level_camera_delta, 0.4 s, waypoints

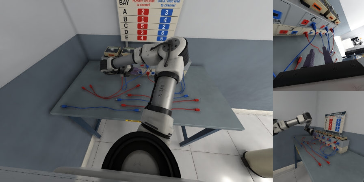R 13 403 516, 83 44 34, 52 -82 -22, 28. Base. Head 5 50. Camera 543, 0 77 64, 100 0 0

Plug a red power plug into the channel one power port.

R497525473522525538500 B500500500
